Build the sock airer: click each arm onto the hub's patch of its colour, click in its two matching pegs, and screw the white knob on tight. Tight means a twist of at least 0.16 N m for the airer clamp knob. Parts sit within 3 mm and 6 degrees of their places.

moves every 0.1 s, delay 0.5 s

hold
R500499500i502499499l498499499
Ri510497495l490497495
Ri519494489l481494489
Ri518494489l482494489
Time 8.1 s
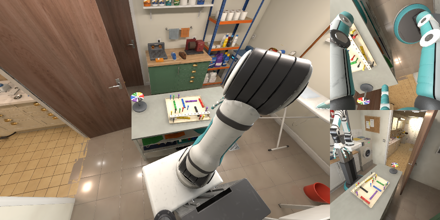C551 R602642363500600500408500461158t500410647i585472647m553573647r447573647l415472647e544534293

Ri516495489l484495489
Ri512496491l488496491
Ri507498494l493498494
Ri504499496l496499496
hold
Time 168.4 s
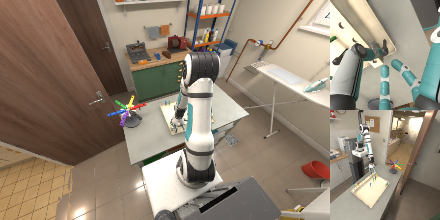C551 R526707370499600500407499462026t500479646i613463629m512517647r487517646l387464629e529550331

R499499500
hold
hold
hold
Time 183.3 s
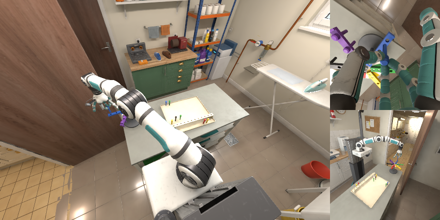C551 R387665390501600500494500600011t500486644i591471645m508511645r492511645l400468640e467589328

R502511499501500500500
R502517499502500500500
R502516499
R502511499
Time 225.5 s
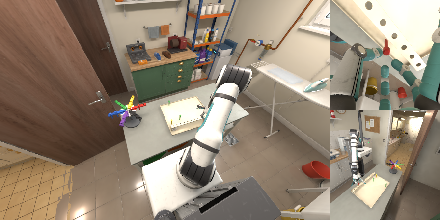C551 R594708394500600500598500522027t500479646i612463629m512517646r487518647l390464632e564565338

R500515500
R500508499t500504500m498497500r503496500
Rt500502500r501499500
Rt500507496i499501502m496495497r504494496l497499497
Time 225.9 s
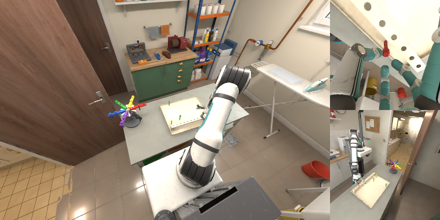C551 R594710394500600500598500522027t500479646i612463629m512517646r487518647l390464632e564566338

Rt500501500i501500500m500499500r501498500l496499496
Rt500501500m500499500r501498500
R499497498t500509495i498501502m495493496r506492495l498499498
R499489498t500522485i496501504m488484488r512483487l501500500
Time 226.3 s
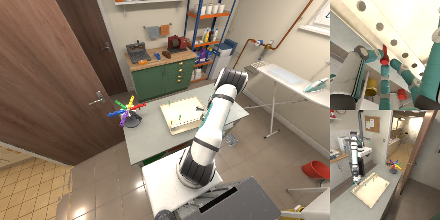C551 R594716395500600500598500522019t500483646i612463629m511514646r490514647l391465633e565571341

R499479499t500531475i494502505m483477479r517476477l503501502
R497466500500499500500i493502506r517476478l504502503
R492457500500497500500t500529477i494502505l503501502
R482450501500492500500i494502505r516477479l501500501
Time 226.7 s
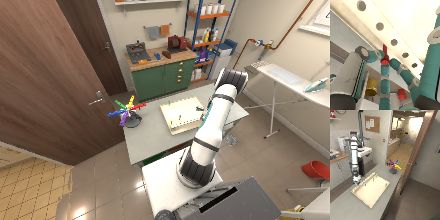C551 R594716395500600500598500522016t500484646i612464630m510513646r491513647l392465633e566571341

R472448503500488500500
R461451505500484500500l499500499
R454456506500481500500
R449463507499479500500
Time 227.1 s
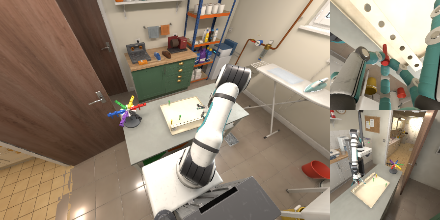C551 R593705395500600500597500523011t500487644i605466636m508511645r492511645l399467639e563565338

R446469508499477500500
R443475509500476501500
R441480508500475501500
R440485508500475501500
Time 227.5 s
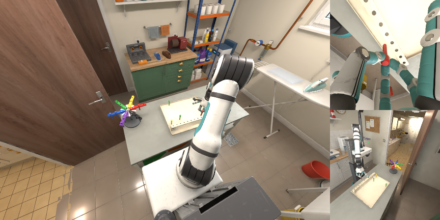C551 R579683397500600501591499542011t500487644i601467640m508511645r492511645l401468641e553552329

R439488509500474501500
R439491509500474500500
R439493509500474500500
R439494509500474501500
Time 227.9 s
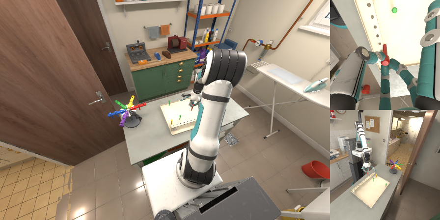C551 R555671401501600500570499571011t500487644i600467640m508511645r492511645l405469643e541545323

R439495510500474501500
R438497509500474501500
R438498509500474501500
R439499509500473501500
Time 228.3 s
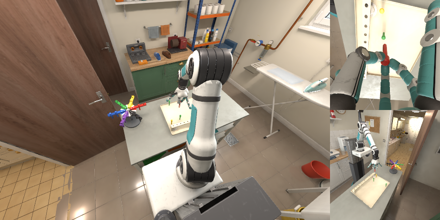C551 R528666405501600500537500593011t500487644i600467640m508511645r492511645l405469643e531544322

R439500509500473501500
R439500509500474501500
R439499509500474501500
R444499509500476501500
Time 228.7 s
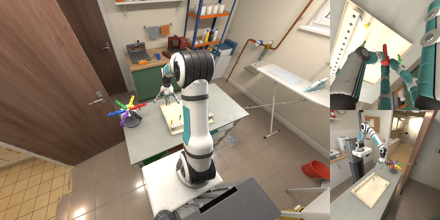C551 R501665410501600500498500600011t500487644i600467640m508511645r492511645l405469643e521547325

R450500508501479501500
R463500505501484501500
R477499503500489501500
R490499501
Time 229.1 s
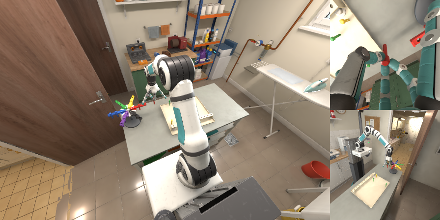C551 R474665414501600500459501591011t500487644i600467640m508511645r492511645l405469643e510553330

R499499500500499500500
R502499499
hold
R501499500501500501500
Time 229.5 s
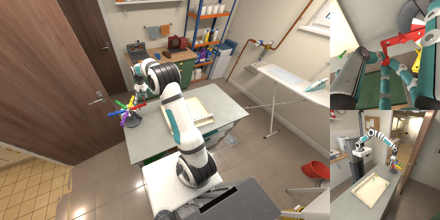C551 R454665417500600500434500575011t500487644i600467640m508511645r492511645l405469643e500562335

hold
R503504499
R503513499502500502500
R503518500
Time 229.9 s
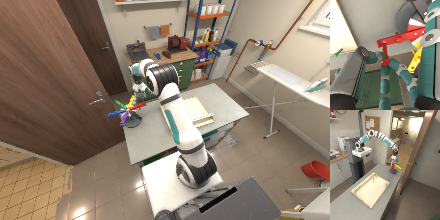C551 R452665418501600500432501574011t500487644i600467640m508511645r492511645l405469643e498563336

R503515500501500501500
R502510499
Rt500528478m484477480r516476479
hold
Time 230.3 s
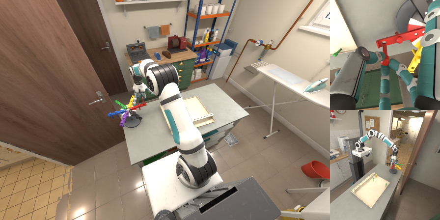C551 R452667418499600501432499573011t500487644i600467640m508511645r492511645l405469643e499563335

hold
hold
R502499500
R503499500
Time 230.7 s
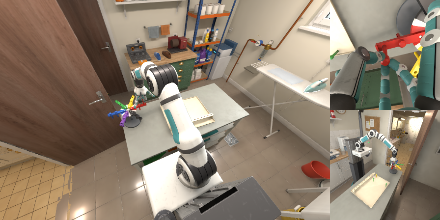C551 R453673418498600502432497573011t500487644i600467640m508511645r492511645l405469643e498564336

R503499500
hold
hold
R502507499
R502516499
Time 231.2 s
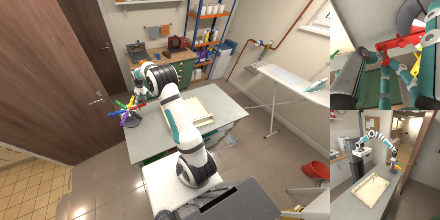C551 R453673418498600502432497573011t500487644i600467640m508511645r492511645l405469643e498564336

R502522500
R501523500
R501520499
R501516498
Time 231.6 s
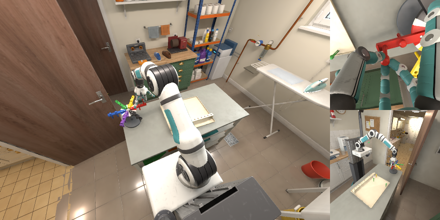C551 R453673418498600502432497573011t500487644i600467640m508511645r492511645l405469643e499564337

R501512498
R501510498
R502510498
Rt500529477m484478481r516477480
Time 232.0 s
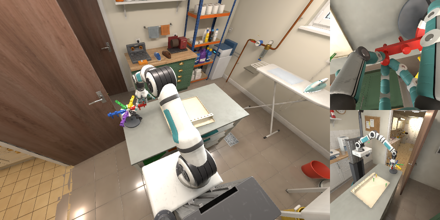C551 R453682418498600502432497573011t500487644i600467640m509511645r492511645l405469643e497568339

hold
hold
R502506499t500516490m491488492r509487491l498499499
R502503499t500499500m500499500r500499500l499500500
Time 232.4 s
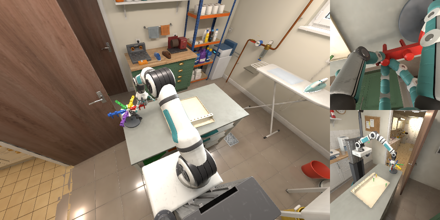C551 R452686419498600503432496573011t500487644i600467640m508511644r492511645l405469643e496570341

R502501500m501500500r499500500
R503499500m500501500
R503498499t500500499r500501499
R502496499i501500499m500501500r499502500l498499499
R503488500t500495500i503499498m503504500r496506500l495498496
R505479501t500491501i507498494m504507500r494507501l490496493
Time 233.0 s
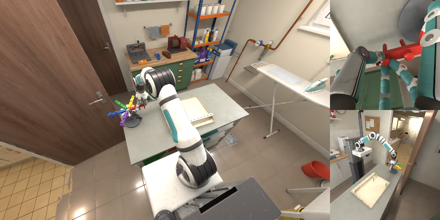C551 R453686419498600503432497573012t500486644i600467640m509512645r492511645l404469643e496570341

R517473508500499500500t500491502i508497493m504507501r495506501l486495490
R531474517500497500500t500496502i510497491m502503501r498502501l485495488
R543489526500496500500t500506499i506498495m497496499r503495499l491497492
R549508530499496499500t500500501i505498496m500500501r500500501l494498494
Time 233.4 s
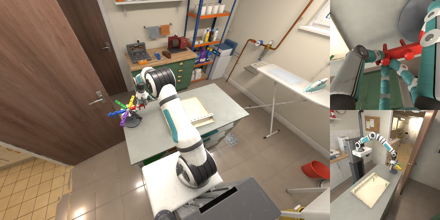C551 R453685418498600502432497573016t500484644i600467640m510513645r491513645l406470644e497570340

R550522530499496499500t500502501i502499498m499499501r501499501l497499497
R548527529500496500500t500509495i498501502m495494496r505493496l501500501
R547530527500496500500t500501500i500500499m500499500r500499500l499500499
R547531527500497499500i501500499r499501501
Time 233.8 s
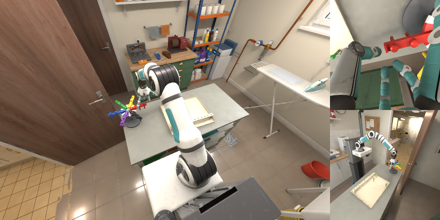C551 R460675422498600502431497572032t500475646i608465633m514520646r486519646l393465635e501566339

R546532527500497499500r497504502
R545533526501496499500
R542531524501496499500
R537527521500497500500
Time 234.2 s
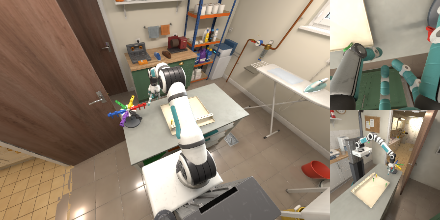C551 R481683435498600501426498568025t500480646i612464630m512517646r488516646l387463629e509573348

R527520515
R518513509501499500500
R509506504
hold
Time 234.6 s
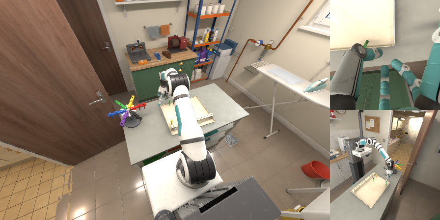C551 R500698447499600500423499563026t500479646i613463629m513517646r487517646l387464629e517588357

hold
hold
hold
hold
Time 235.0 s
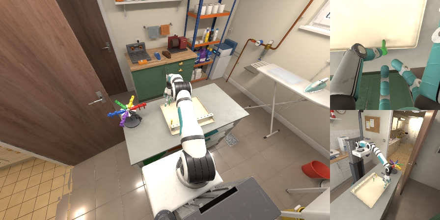C551 R513707454499600500421499561027t500479646i613463629m513517646r487518646l387464629e523601362

R499499498
hold
hold
R500499499
hold
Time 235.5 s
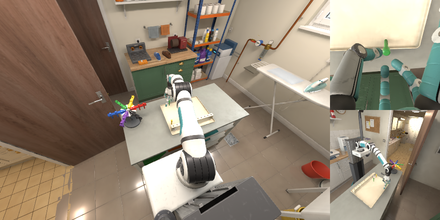C551 R513708455499600500420499561027t500479646i613463629m513517646r487518646l387464629e523602362

R500500499
R500507498
R500515498t500501500m499500500r501499500
R500517499t500505500m497497500r503496500
R500514499
R500507499t500505500m498497500r503496500
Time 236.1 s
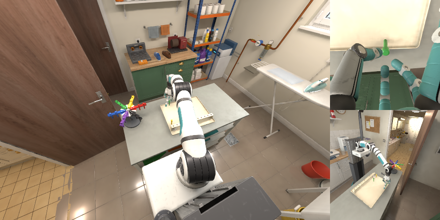C551 R513708455499600500420499561027t500479646i613463629m513517646r487518646l387464629e523602362

Rt500503499m499498499r502498499
Rt500511494i496501504m494492495r506492495l503501503
Rt500517489i494502505m490486491r510487491l506502505
Rt500517490i494502505r509487491
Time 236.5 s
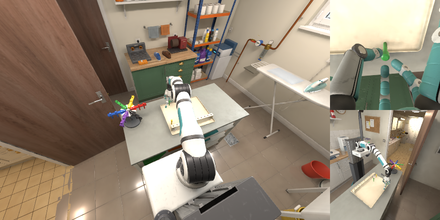C551 R513713455499600500420499561025t500480646i613463629m512517646r488517647l387464629e523606363

R501498499t500520487i494502505m489484489r511485489l506502505
R501490499t500528478i494502505m484477481r516479481l506502505
R499480498t500529477i494502505m484476480r517478480l506502505
R491471496t500529476i494502504m484476479l506502504
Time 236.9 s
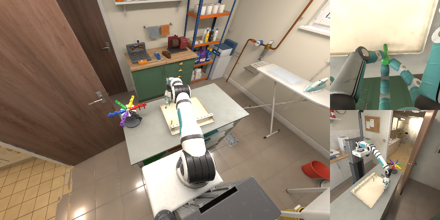C551 R513715455499600500420499561015t500486646i613464629m510514646r491513646l388464629e523607363

R481466494i494502504l506502504
R468463492i494502504r516478480l507502504
R458462490499500499500t500528477i493502504l507502504
R453461488l507502504
